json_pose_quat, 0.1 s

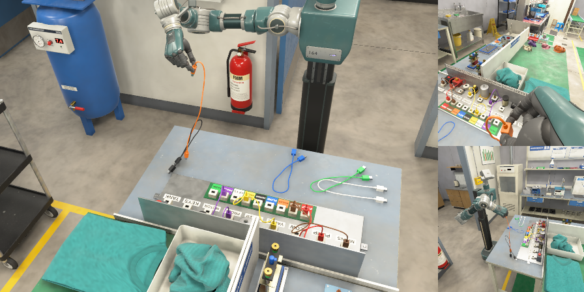R 445 -391 1237, -2 50 -87, 100 8 2, 5, tips 15 33 123, 16 61 125, 7 45 63, -11 42 56, -22 42 51. Base. Camera 1566 133 2003, -68 -27 -68, -32 94 -5
{"arm": {"position": [0.445, -0.391, 1.237], "rotation": [0.182, -0.654, -0.711, -0.182], "gripper": 0.005, "thumb": [0.015, 0.033, 0.123], "index": [0.016, 0.061, 0.125], "middle": [0.007, 0.045, 0.063], "ring": [-0.011, 0.042, 0.056], "little": [-0.022, 0.042, 0.051]}, "base": [0.000, 0.000, 0.000]}

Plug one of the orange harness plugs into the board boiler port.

{"arm": {"position": [0.444, -0.390, 1.292], "rotation": [0.210, -0.718, -0.613, -0.255], "gripper": 0.000, "thumb": [0.016, 0.045, 0.120], "index": [0.018, 0.049, 0.121], "middle": [0.006, 0.045, 0.063], "ring": [-0.011, 0.043, 0.055], "little": [-0.021, 0.041, 0.051]}}
